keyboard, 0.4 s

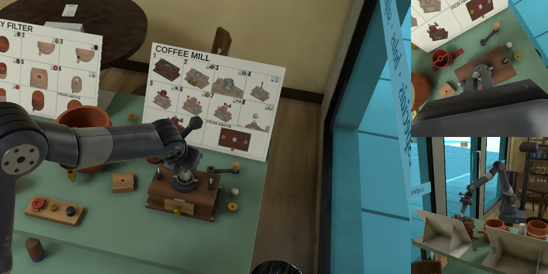R -17 841 732, 21 87 45, 90 1 -43, 12. Base. Camera 995, 3 71 70, 100 -4 0

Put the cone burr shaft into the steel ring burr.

> f5 x12
